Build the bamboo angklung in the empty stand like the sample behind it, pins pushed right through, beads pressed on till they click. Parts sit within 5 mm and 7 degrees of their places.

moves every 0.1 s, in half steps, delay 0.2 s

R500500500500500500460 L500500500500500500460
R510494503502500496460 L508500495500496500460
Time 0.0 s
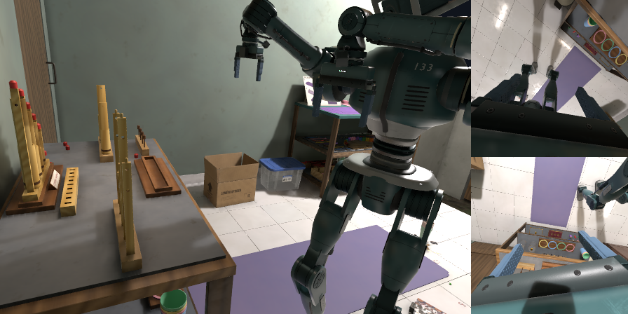C520 R514529577500600500574500432110e517476501 L565537430499600500426500567110e622493381

R526484506507502491460 L519498486502488500460
R546472506513504485460 L534494475504478500460
R562458505518506479460 L547492466504470500460
R572448502520508476463 L555492460504466500460
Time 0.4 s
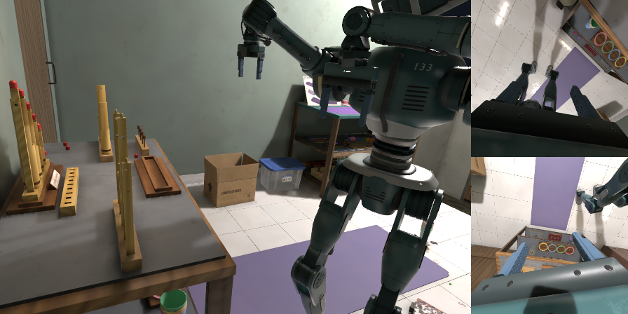C520 R518527577505600504573499432083e517476500 L568537428499600500422499562082e624493379

R579440496520510472500 L557492461506466500465
R579434486521514470500 L557490461506466498500
R578430474521516470500 L558492459506464498500
R575428464520518472500 L558492459504464498500
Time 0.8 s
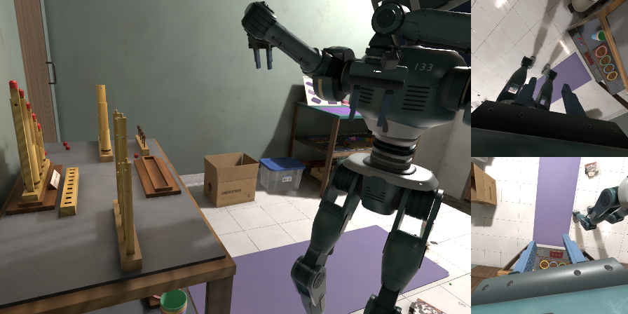C520 R534515577524596517568496427047e516480495 L579535420498600504409496541046e637493372

R572428456520520472500 L558492459504464498500e580500480
R569430445518522473500 L556490458506464500500e581500487
R564434433516524475500 L555490460506466500500
R558436422516528477500 L558492459506466498500
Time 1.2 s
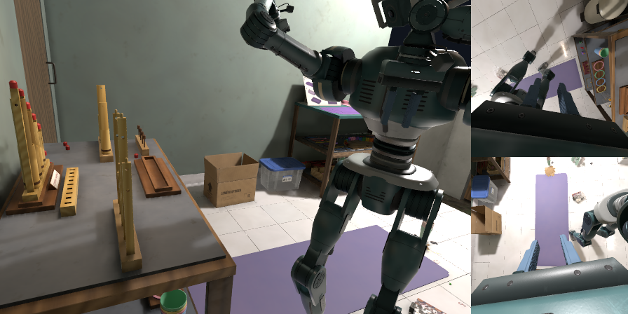C520 R549500568546585526556495417041e516486488 L592533411497600507401496515033e653494366

R553440416516530477500e502536470 L558492459504464498500
R548448408514532479500 L556492458504464500500
R542454401511532483500 L556490458504466500500
R535462394511534485500 L556490458506466498500
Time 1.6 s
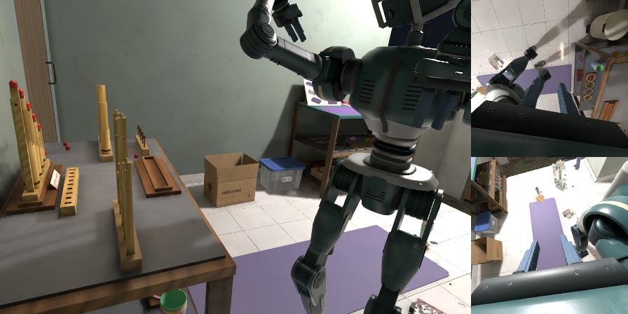C520 R562486551564573525537499407041e516494481 L604532402494599510401495489033e671496365

R527468390511536487500 L556490458506464498500
R519476387511538489500 L556492458504464498500
R511482385509538493500e505536482 L556492458504464500500
R502490382506538495500e507534483 L556492458506464500500
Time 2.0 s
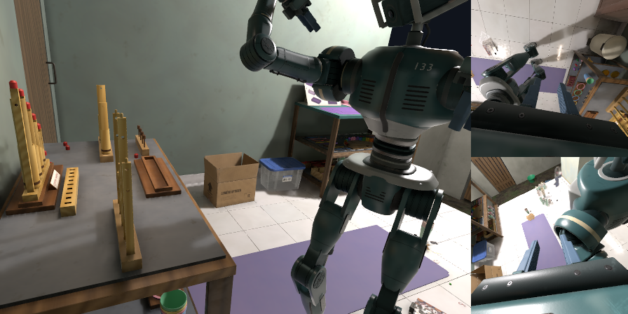C520 R568479528575565513513505401041e517502477 L616530393491599513407496463033e688500367

R496496381506538496500e487544517 L558490459506464500500
R487502385506540498500e451558582 L555490460504466498500
R477508386506540502500e440550620 L549492462504468498500
R465514389506538504500e455530613 L541494469504474498500
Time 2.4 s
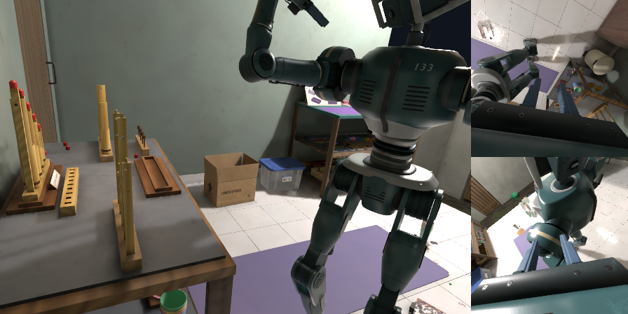C520 R569477503578562496486511402041e517511475 L629528384487598514420498440033e703504372

R457520388504538504500e473518586 L532496477502482500500
R451524392504538506500e483512565 L519498486502488500500
R442528399503538508500e487502557
R436532404505536510500e489490557 L500500500
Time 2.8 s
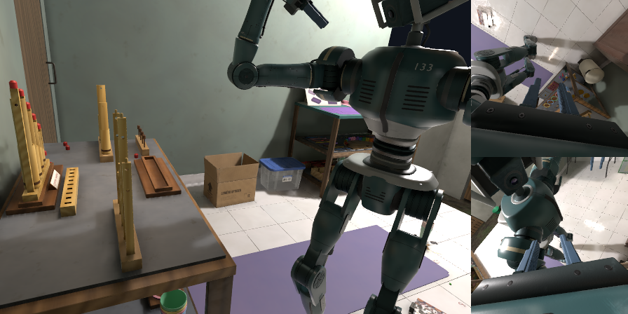C520 R561481479573565478460515410041e507519496 L637526378484598514432500427033e711507377

R429532408505534512500e489482563
R425536414505532512500e493476558 Le500500500
R420538421505530512500e494474548
R416540427505528514500e499466540 Le502492502
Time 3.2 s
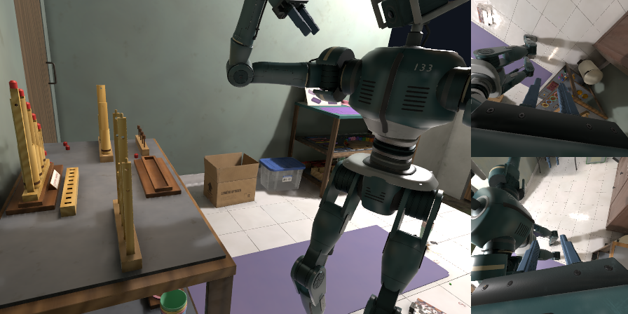C520 R547489459560572465438515423041e505518508 L637527378484598514433500426033e712508377

R413544431507528517500e500466530
R411546435509526517500e501466516 Le498500500
R411550441511522517500e502472500
R408554444515520517500e503478486
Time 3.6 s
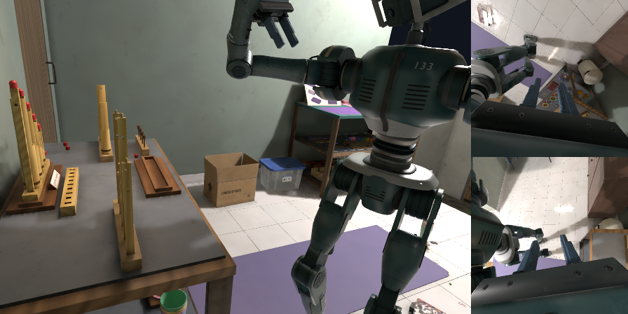C520 R530498444544580459423511438041e504512516 L637526378484598514433500426033e712506378

R408554446517518517500e503482468
R412560451519514518500e503484458
R413564455521512518500e506478454
R413564457524510520500e511476445
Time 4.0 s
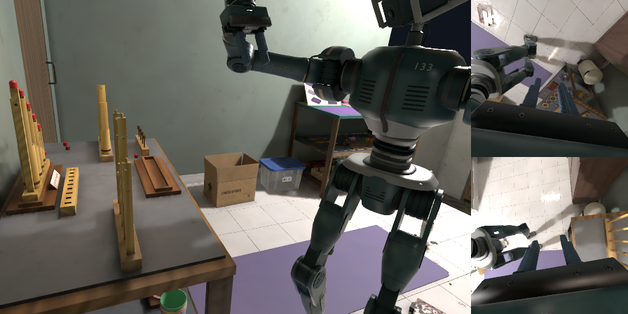C520 R510511433529589465414508450041e505507512 L637526378484598514433500426033e712507377

R417560459528506522500
R429550464528504522500
R442536469526502520500
R456520474521500518500
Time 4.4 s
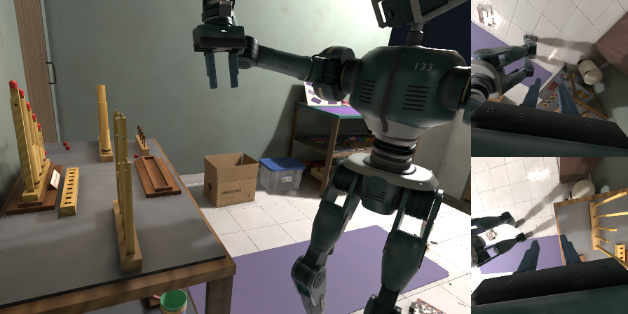C520 R493524424514598483411505456041e507503500 L637526378484598514433500426033e712507377

R470506479517500515500
R481498486511500511500
R491496491505500506500
R494498496502500504500
